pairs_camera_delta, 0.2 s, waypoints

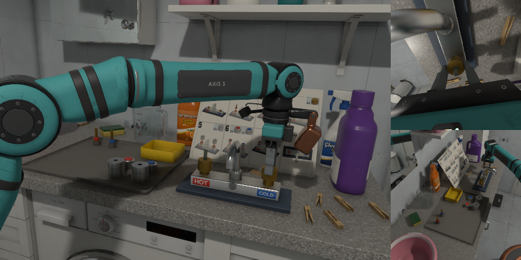R 194 96 780, -4 96 26, 36 -23 91, 39. Camera 381, 4 -96 -26

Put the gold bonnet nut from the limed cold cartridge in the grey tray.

position x=+0 y=+0 z=+0 rotation rx=+2.4 ry=-56.4 rz=-15.7 grip=-10
